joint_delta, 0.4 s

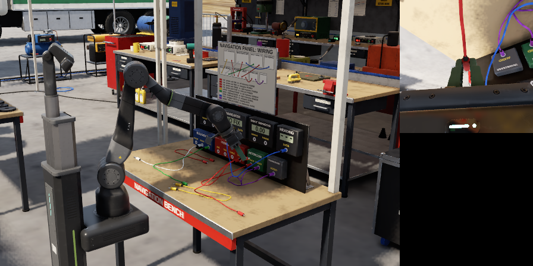R joints 26 23 87 -3 38 5, 530 -311 197, 45 -26 -85, 49 87 0, 12. Torso joints 339. Base. Camera -794 -1802 878, 57 77 -28, 81 -59 0

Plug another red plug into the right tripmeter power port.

R435548397616549298488 B500500500
